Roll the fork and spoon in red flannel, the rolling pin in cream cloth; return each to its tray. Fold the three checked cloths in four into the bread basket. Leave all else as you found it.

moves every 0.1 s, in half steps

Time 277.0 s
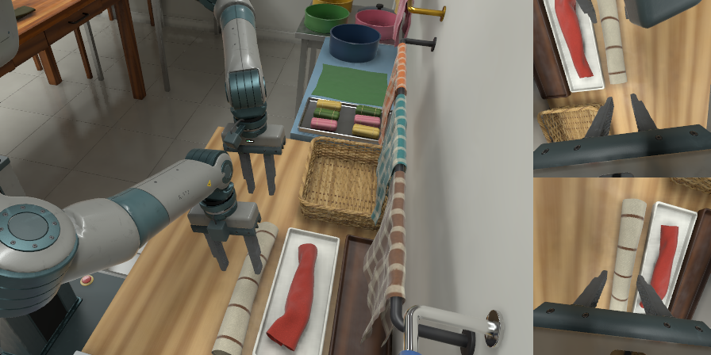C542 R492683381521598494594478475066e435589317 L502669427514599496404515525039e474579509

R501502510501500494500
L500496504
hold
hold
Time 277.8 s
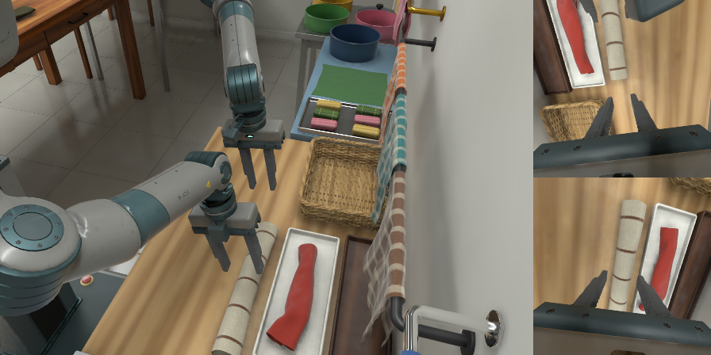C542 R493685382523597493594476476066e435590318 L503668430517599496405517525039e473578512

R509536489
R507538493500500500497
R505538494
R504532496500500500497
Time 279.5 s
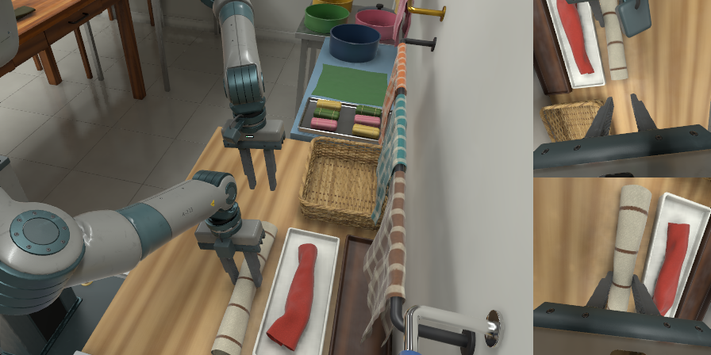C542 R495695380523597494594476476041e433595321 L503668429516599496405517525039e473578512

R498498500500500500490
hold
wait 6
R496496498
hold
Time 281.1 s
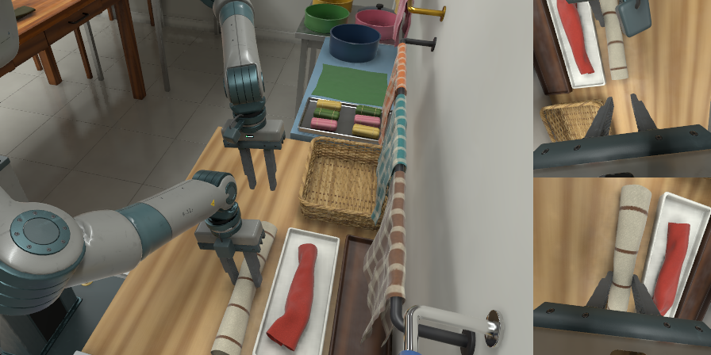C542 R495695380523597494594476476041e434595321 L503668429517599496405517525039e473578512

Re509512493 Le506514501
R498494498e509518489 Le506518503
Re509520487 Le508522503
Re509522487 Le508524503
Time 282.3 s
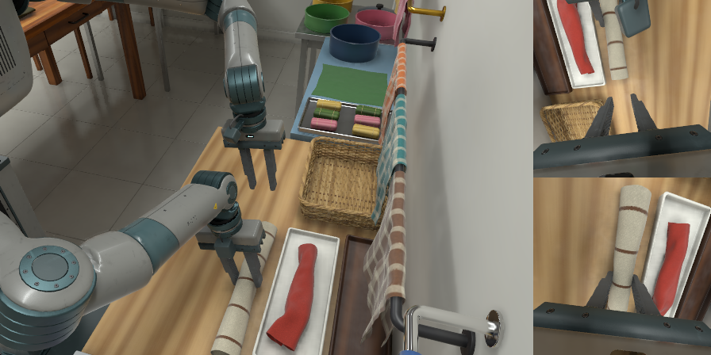C542 R495695380523597494594476476041e437603315 L503668429516599496405517525039e476587514

hold
hold
R496488500500500498500
R496478500498500496500
R498464500499500494500
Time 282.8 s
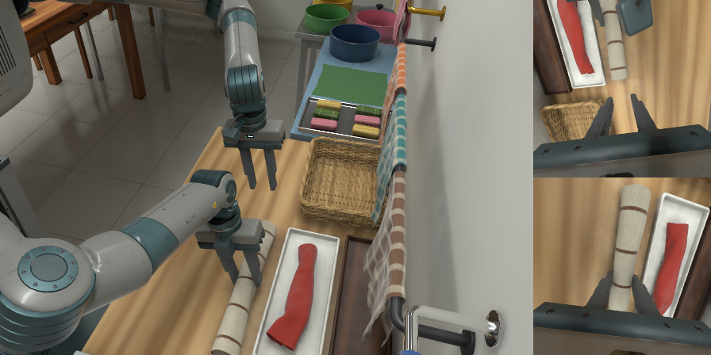C542 R495693380524597494594475476041e437603315 L503668429516599496405517525039e476587514

R500456500499502492500
R508446499499500488500
R521442494497500486500
R543436486494500481500
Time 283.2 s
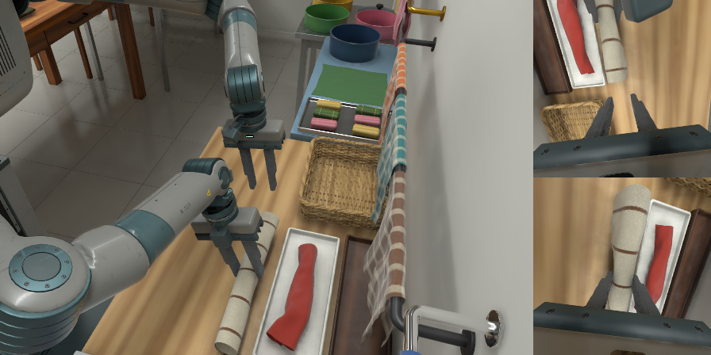C542 R497685380530595492592469476041e437599313 L503668429516599496405517525039e476587514

R564436478494500477500
R579450475494500475500
R585466472494500477500
R591482472494500477500e513492517
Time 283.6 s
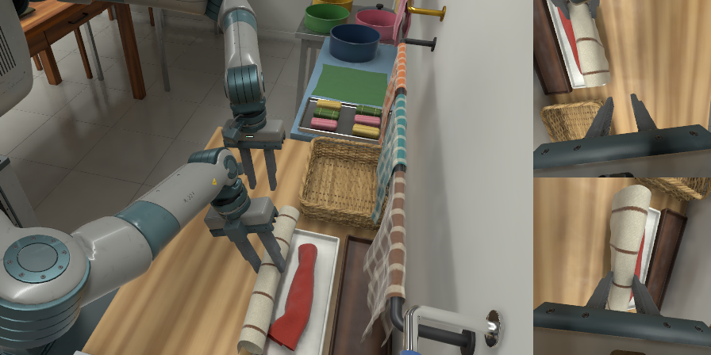C542 R507677377541591490588458477042e439595312 L503668429516599496405517525039e476587514

R597490471494500477500e514496523
R599494471494500479500e514500527
R595496470496500482500e513504529
R581496473495500484500e512504527
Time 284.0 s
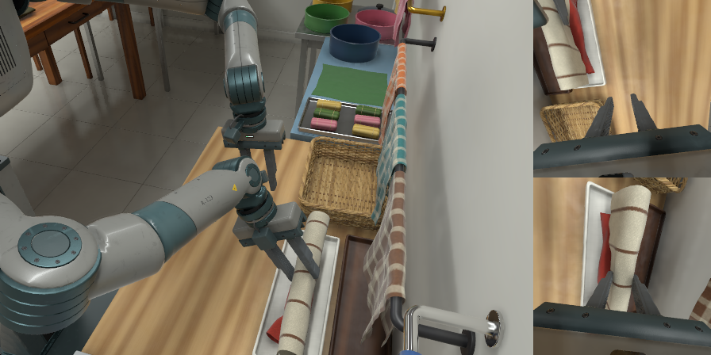C542 R526676371552584486582446479042e441595316 L503668429516599496405517525039e476587514

R564496478497500488500
R537496487499500492500
hold
R502496498
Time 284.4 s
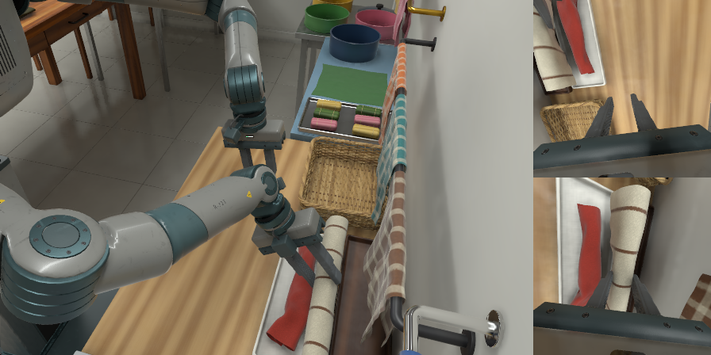C542 R535676369556581485579442480042e442595319 L503668429516599496405517525039e476587514

hold
hold
hold
hold
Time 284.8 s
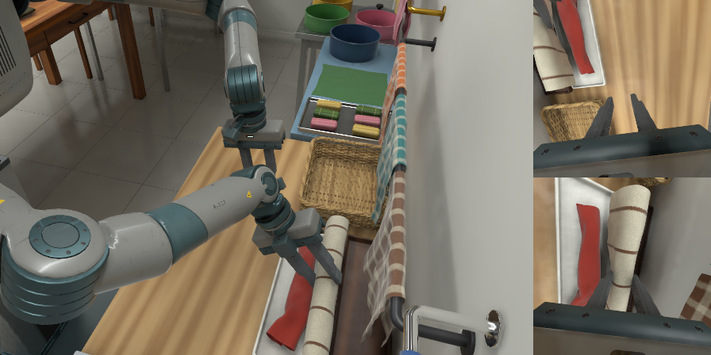C542 R535676369557581485578441479042e442595319 L503668429516599496405517525039e476587514

hold
hold
hold
hold
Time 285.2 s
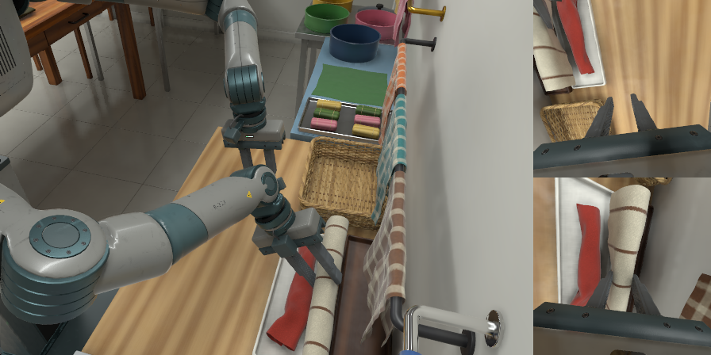C542 R535676369557581485578441479042e442595319 L503668429516599496405517525039e476587514

hold
hold
R517500493498500496500
R537502487499500494500
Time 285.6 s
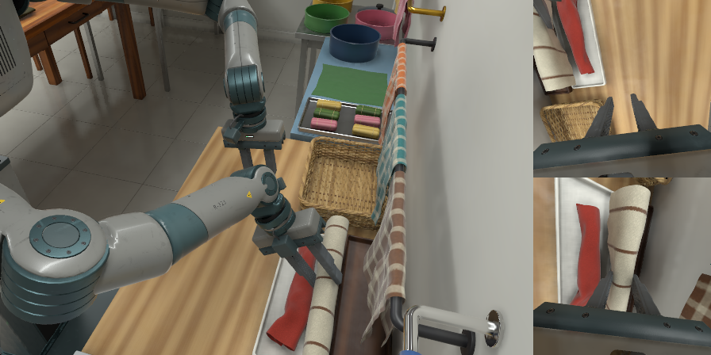C542 R536676368557581485578441480042e442595319 L503668429516599496405517525039e476587514

R560508481497500492500
R570510478497500490500
R572514476497500490500
R570516478
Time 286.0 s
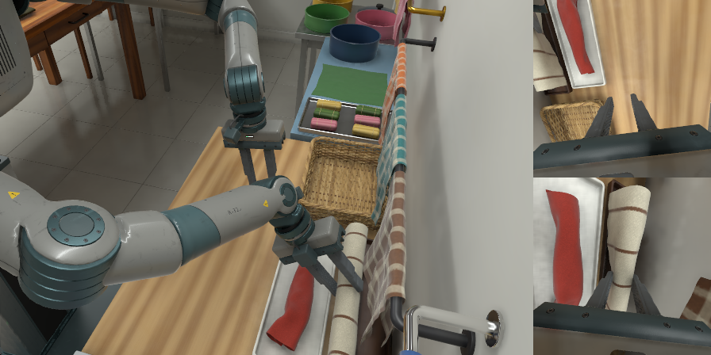C542 R548679365561578484575437480042e444597325 L503668429516599496405517525039e476587514

R566520480499500492500
R558524483
R543528486
R527526490500500500500
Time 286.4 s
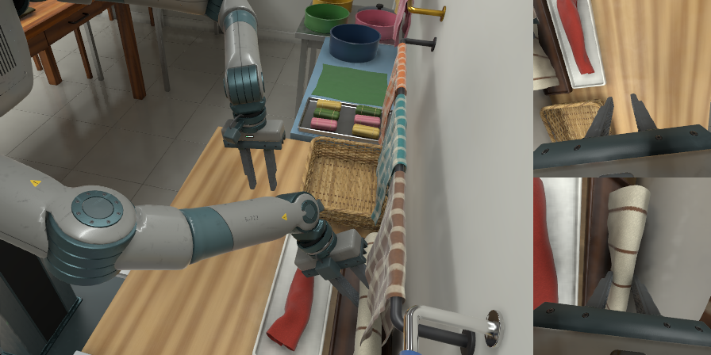C542 R559683362563576484574435481042e446601336 L503668429517599496405517525039e476587514

R513524493500500504500
R500522498501500508500
R486522501503500512500
R476520504505500514500
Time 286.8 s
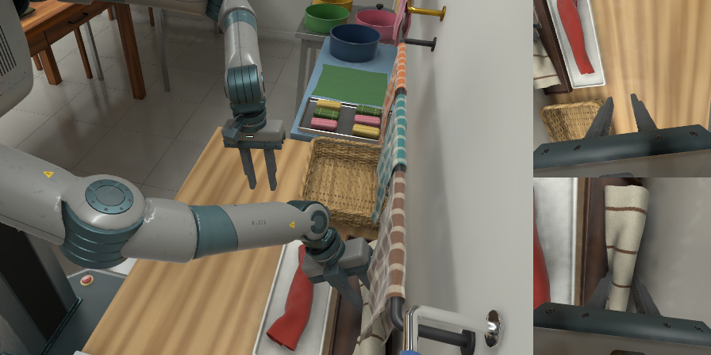C542 R560688362559579484576438480042e446603343 L503668429517599496405517525039e476587514

R471516505507500517500
R469512507506500519500
R471508505504500518500
R475506506503500514500
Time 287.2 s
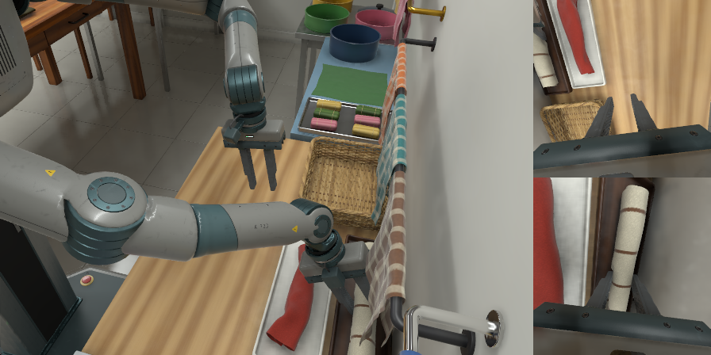C542 R556691363551585487583448479042e446603344 L503668429516599496405517525039e476587514

R482502502
R488498501502500504500
R492496499
hold
